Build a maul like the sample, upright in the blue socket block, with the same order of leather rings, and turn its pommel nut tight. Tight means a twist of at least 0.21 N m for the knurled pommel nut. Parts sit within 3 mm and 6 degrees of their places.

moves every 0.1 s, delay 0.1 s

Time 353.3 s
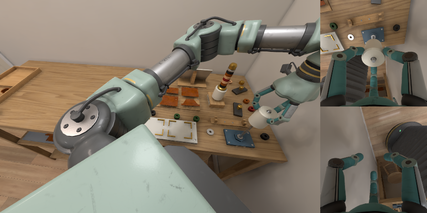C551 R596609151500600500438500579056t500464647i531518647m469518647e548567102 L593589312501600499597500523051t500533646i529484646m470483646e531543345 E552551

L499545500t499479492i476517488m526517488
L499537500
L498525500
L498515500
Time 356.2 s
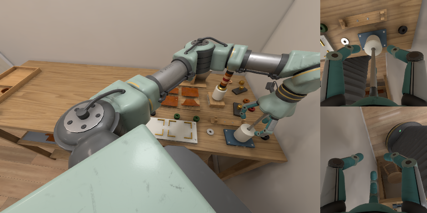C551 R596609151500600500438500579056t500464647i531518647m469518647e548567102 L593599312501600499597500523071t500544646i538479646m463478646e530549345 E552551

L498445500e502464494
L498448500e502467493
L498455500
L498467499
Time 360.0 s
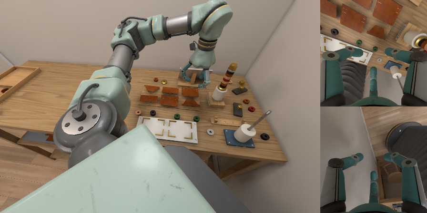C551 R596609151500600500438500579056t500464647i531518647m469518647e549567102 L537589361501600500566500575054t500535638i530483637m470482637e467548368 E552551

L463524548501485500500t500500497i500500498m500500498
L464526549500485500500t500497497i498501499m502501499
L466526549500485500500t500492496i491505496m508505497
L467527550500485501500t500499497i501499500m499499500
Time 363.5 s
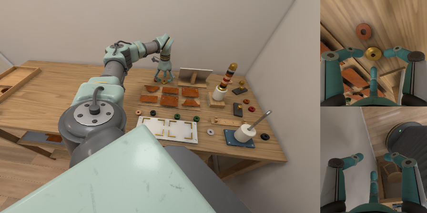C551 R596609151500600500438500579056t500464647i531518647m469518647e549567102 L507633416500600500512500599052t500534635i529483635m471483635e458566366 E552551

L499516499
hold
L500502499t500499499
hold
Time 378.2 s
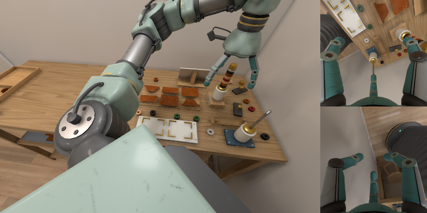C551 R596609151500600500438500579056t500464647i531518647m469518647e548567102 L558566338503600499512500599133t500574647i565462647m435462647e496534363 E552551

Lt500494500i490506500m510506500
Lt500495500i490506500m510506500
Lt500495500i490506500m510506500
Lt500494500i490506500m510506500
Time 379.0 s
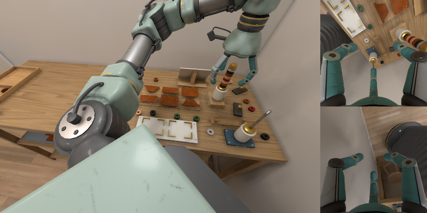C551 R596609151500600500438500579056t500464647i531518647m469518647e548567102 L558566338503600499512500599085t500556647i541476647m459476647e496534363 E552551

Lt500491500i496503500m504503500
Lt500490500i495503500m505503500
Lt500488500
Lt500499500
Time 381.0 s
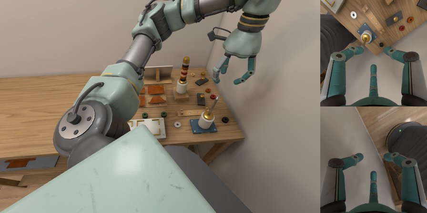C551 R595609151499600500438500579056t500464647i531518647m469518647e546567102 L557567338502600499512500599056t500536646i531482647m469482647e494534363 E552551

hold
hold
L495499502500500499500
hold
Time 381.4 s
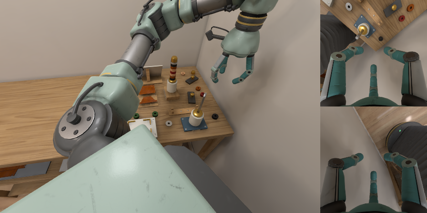C551 R595608151500600500438500579056t500464647i531518647m469518647e548567102 L557566338503600499512500599056t500536646i531482647m469482647e495534363 E552551

hold
hold
hold
hold
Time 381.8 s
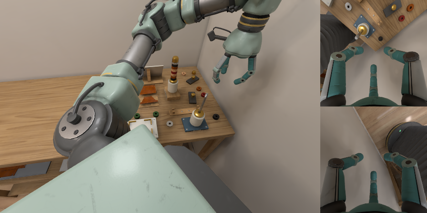C551 R596609151500600500438500579056t500464647i531518647m469518647e548567102 L558567338503600500512500599056t500536646i531482647m469482647e495534363 E552551

hold
hold
hold
hold
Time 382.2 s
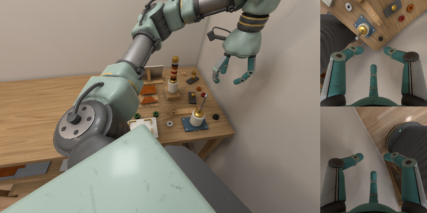C551 R596608151500600500438500579056t500464647i531518647m469518647e549567102 L558566338503600500512500599056t500536646i531482647m469482647e496534363 E552551

L509505502500498500500
L517513505500495500500
L524530507500492500500
L526546508500490500500
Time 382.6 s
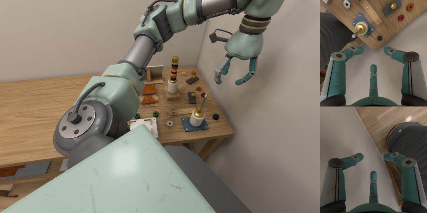C551 R596609151500600500438500579056t500464647i531518647m469518647e549567102 L562570339503600500508500600056t500536646i531482647m469482647e499536362 E552551

L524559507500489500500
L520565506500489499500
L516567504500489499500
L512568503500489499500
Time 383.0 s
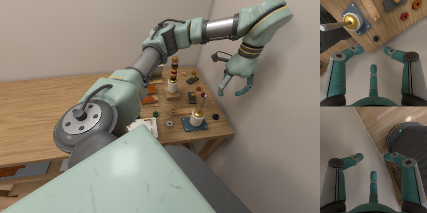C551 R596609151500600500438500579056t500464647i531518647m469518647e548567102 L570590341503600500495500600056t500536646i531482647m469482647e503550362 E552551

L510568503500488499500
L508568502500488499500e504553493
L506562502500489499500
L504554501500491500500
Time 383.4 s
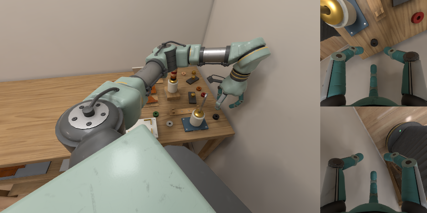C551 R596609151500600500438500579056t500464647i531518647m469518647e548567102 L573613342503600500482501598056t500536646i531482647m469482647e505567360 E552551

L502541501e499525495
L500529500e498512498
L499516500500499499500
hold
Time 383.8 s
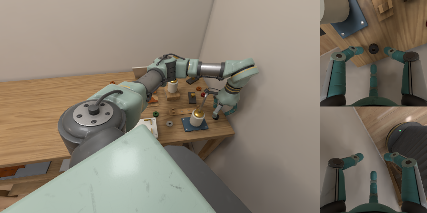C551 R596609151500600500438500579056t500464647i531518647m469518647e548567102 L574624342503600500477500597056t500536646i531482647m469482647e504573359 E552551

hold
hold
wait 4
L499503500t500495500i495503500m505503500
L500508500501500500500
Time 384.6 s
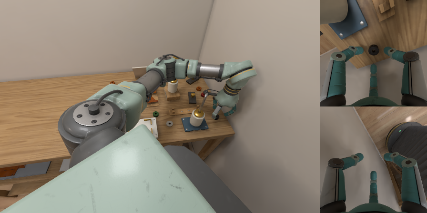C551 R596608151500600500438500579056t500464647i531518647m469518647e548567102 L574625342504600500477501597056t500536646i531482647m469482647e504573359 E552551

L500516500t500495500m505503500
L500520500t500495500i495503500m505503500
L499519500t500495500i495503500m505503500
L499514500t500495500i495503500m505503500
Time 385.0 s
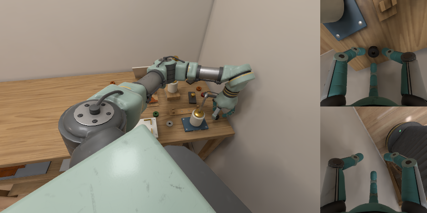C551 R596608151500600500438500579056t500464647i531518647m469518647e548567102 L575630342503600501477500597042t500529646i525486647m475486647e504577358 E552551

L499507500t500495500i495503500m505503500
L499503500t500495500i495503500m505503500
Lt500495500i495503500m505503500
Lt500501500i499501499m503501499
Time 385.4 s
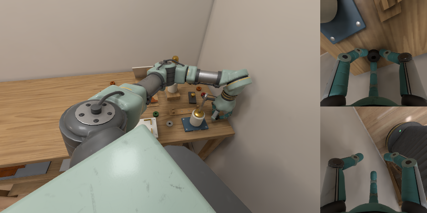C551 R596608151500600500438500579056t500464647i531518647m469518647e548567102 L575633342503600501477500597030t500523647i520489647m480489647e504578358 E552551

Lt500495498i493504496m507504496
Lt500490496i486508493m514508493
Lt500485493i481510490m518510490
Li482510491
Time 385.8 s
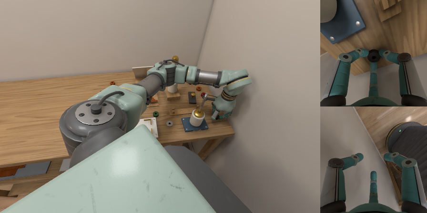C551 R596608151500600500438500579056t500464647i531518647m469518647e548567102 L575633342503600501477500597027t500522646i518489646m482490646e504578358 E552551

Li483510491
Lt500487495
hold
hold
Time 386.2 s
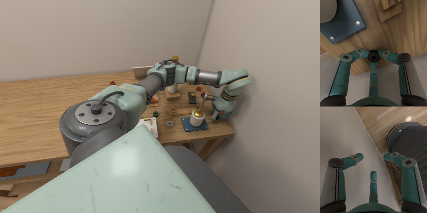C551 R596608151500600500438500579056t500464647i531518647m469518647e548567102 L575633342503600501477500597026t500522646i518489646m482490646e504578358 E552551

L498487500
L498473500
L497455500
L494443499
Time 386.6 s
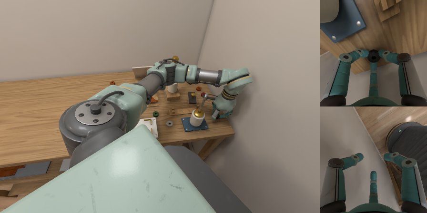C551 R596608151500600500438500579056t500464647i531518647m469518647e548567102 L575629342504600501477500597026t500522646i518489646m482490646e504574359 E552551

L491437497t500487494i484511491
L488434496
L486435496
L484435495
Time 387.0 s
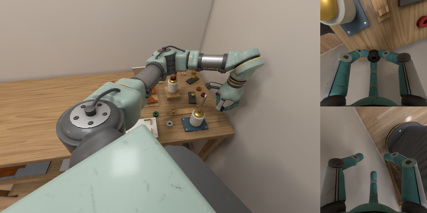C551 R596608151500600500438500579056t500464647i531518647m469518647e548567102 L572609341504600501477500597026t500522646i518489646m482490646e504561362 E552551

L481437494
L478437493
L474439491
L470441490
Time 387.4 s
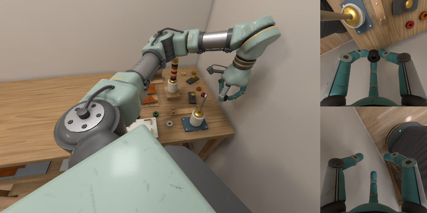C551 R596608151500600500438500579056t500464647i531518647m469518647e548567102 L567589340504600501477500597026t500522646i518489646m482490646e500547363 E552551

L465445488
L461450487
L459462486
L460476487
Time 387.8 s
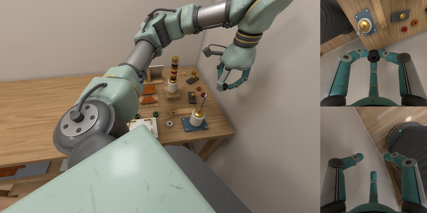C551 R596608151500600500438500579056t500464647i531518647m469518647e548567102 L556571336504600501477500597026t500522646i518489646m482490646e494537364 E552551

L468492490
L479503493e487501503
L489506497
hold
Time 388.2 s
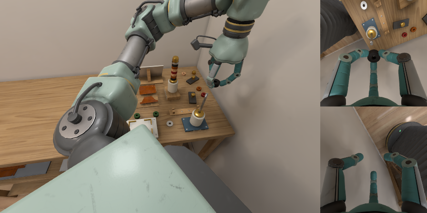C551 R596608151500600500438500579056t500464647i531518647m469518647e549567102 L546568332504600501477500597026t500522646i518489646m482490646e489536365 E552551

hold
hold
hold
L498499500i484512492
hold
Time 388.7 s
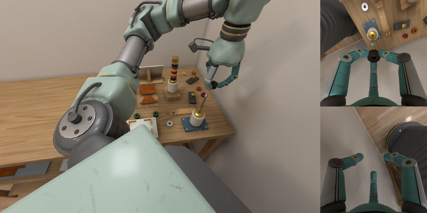C551 R596608151500600500438500579056t500464647i531518647m469518647e549567102 L546569332504600501477500597026t500522646i518490646m482490646e488536365 E552551

hold
L495510499500500501500
L493520499501500502500
L493524499
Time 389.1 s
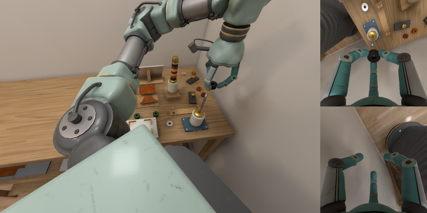C551 R596608151500600500438500579056t500464647i531518647m469518647e549567102 L545571332503600501477499597026t500522646i518490647m482490646e488538365 E552551

L495519500
L497513500
L498509500
L499507500i483511491m516509492
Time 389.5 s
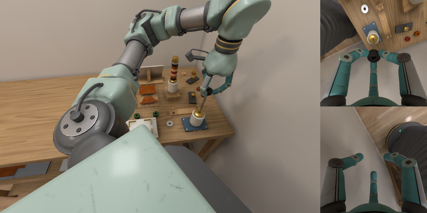C551 R596608151500600500438500579056t500464647i531518647m469518647e549567102 L544577332502600502477499597026t500522646i518490647m482490646e487541366 E552551

L499505500
hold
hold
hold
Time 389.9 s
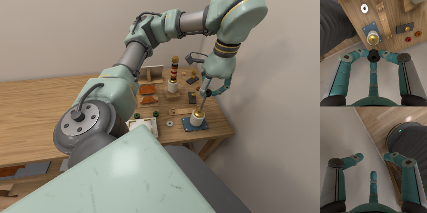C551 R596608151500600500438500579056t500464647i531518647m469518647e549567102 L544579332502600502477499597026t500522646i518490647m482490646e487542366 E552551

hold
L498508500
L499517500
L499530500
L499537500
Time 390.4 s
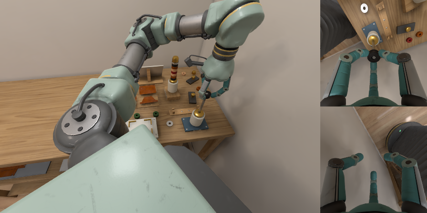C551 R596608151500600500438500579056t500464647i531518647m469518647e549567102 L544583332502600502477498597026t500522646i518490647m482490646e487546367 E552551

L498542500500500499500
L498542500
L498538500501500499500
L498531500
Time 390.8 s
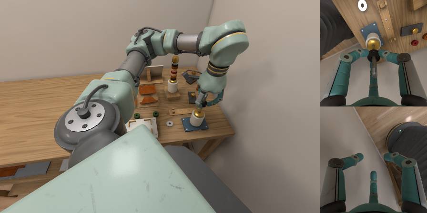C551 R596608151500600500438500579056t500464647i531518647m469518647e549567102 L544597332502600502477499597026t500522646i518490647m482490646e485555367 E552551

L499522500
L499513500
L499506500
hold
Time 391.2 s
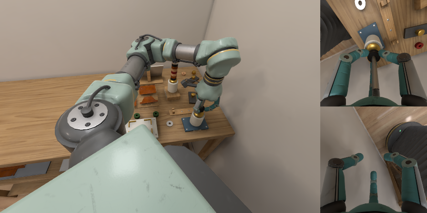C551 R596608151500600500438500579056t500464647i531518647m469518647e549567102 L544603332502600503477498597026t500522646i518490647m482490646e485559367 E552551

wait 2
Lt500490495i487508493m512507494
Lt500496498i495503498m504503498
Lt500501500i501500500m499500500
Lt500502500i502499500m498499500
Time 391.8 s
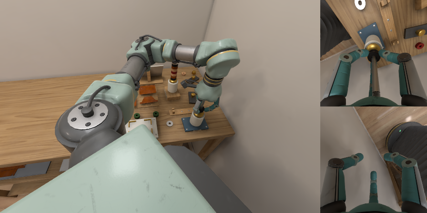C551 R596608151500600500438500579056t500464647i531518647m469518647e549567102 L544603332502600503477498597028t500523646i519489647m481490646e485559367 E552551

Lt500503500i503499500m498498500
Lt500504500i504498500m497498500
Lt500512500i511494500m490493500
Lt500510500i510494500m490494500
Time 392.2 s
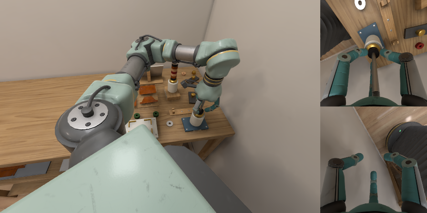C551 R596608151500600500438500579056t500464647i531518647m469518647e549567102 L544603332502600503477498597039t500529646i524487647m477487646e485559367 E552551

hold
hold
hold
hold
hold
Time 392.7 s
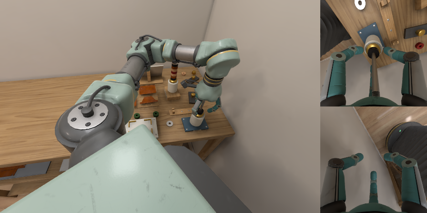C551 R596608151500600500438500579056t500464647i531518647m469518647e549567102 L544603332502600503477498597055t500536646i531482647m469482646e485559367 E552551

hold
L499497500
L499487500
L499474500
L499457500
L499445500
L498438500
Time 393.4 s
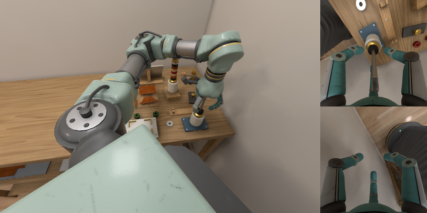C551 R596608151500600500438500579056t500464647i531518647m469518647e549567102 L544595332503600503477498597055t500536646i531482647m469482646e486552367 E552551

L498436500
L498441500499500501500
L498448500498500502500
L499460500497500502500
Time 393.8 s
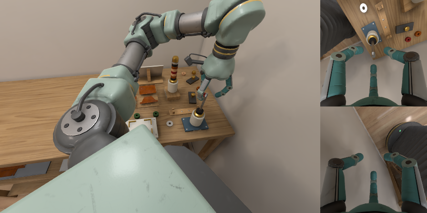C551 R596608151500600500438500579056t500464647i531518647m469518647e549567102 L544575332502600502477498597055t500536646i531482647m469482646e487538366 E552551

L499472500498500502500
L499484500
L498492500
hold
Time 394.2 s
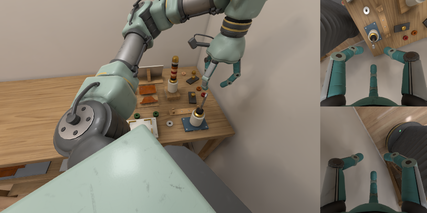C551 R596608151500600500438500579056t500464647i531518647m469518647e549567102 L544566332500600500477500597055t500536646i531482647m469482646e487533365 E552551

hold
hold
B499500501
B495504510
B487510527
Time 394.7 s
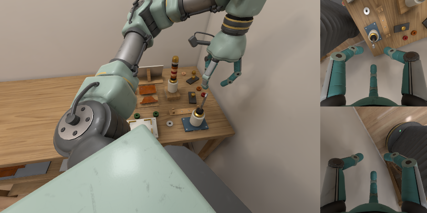C551 R596608151500600500438500579056t500464647i531518647m469518647e549567102 L544566332500600500477500597055t500536646i531482647m469482646e486533364 E552551

B477516546
B470520560
B467522565
B468522562
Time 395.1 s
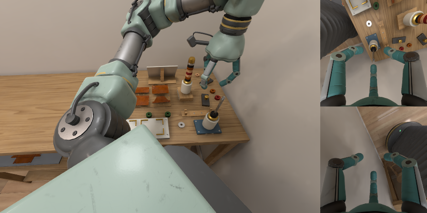C551 R595608151500600500438500579056t500464647i531518647m469518647e548567103 L543566332500600500477500597055t500536646i531482647m469482646e480533364 E552551

B473518552
B483512535
B493505516
hold
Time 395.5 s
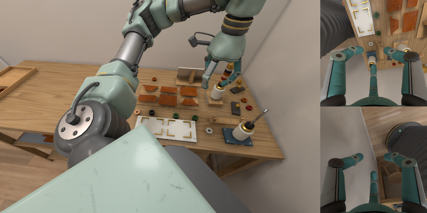C551 R597608151501600500438501579056t500464647i531518647m469518647e552567102 L545566332501600500477500597055t500536646i531482647m469482646e490533364 E552551

hold
hold
hold
hold
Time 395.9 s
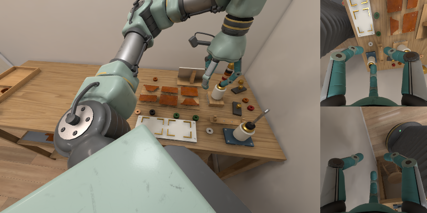C551 R596609151500600500438500579056t500464647i531518647m469518647e548567102 L544566332500600500477500597055t500536646i531482647m469482646e486533364 E552551

hold
hold
hold
hold
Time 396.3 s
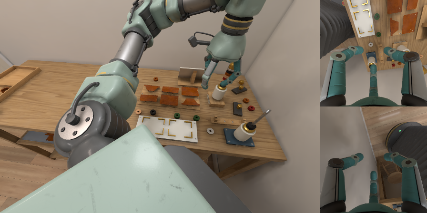C551 R596608151500600500438500579056t500464647i531518647m469518647e549567102 L544566332500600500477500597055t500536646i531482647m469482646e488533364 E552551

hold
hold
L497498502
L492495512
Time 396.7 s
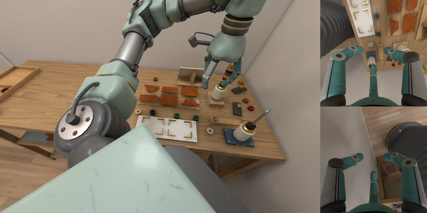C551 R596608151500600500438500579056t500464647i531518647m469518647e549567102 L544566332500600500477500597055t500536646i531482647m469482646e487533364 E552551

L485493524
L475495540
L468501552
L464510559
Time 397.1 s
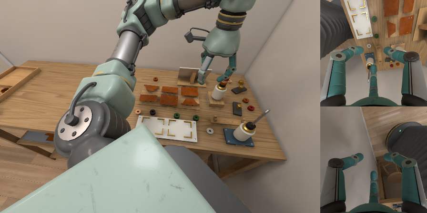C551 R596608151500600500438500579056t500464647i531518647m469518647e548567102 L539565340500600500477500597055t500536646i531482647m469482646e477531366 E552551

L463516562
L464522561
L464525560
L465528558
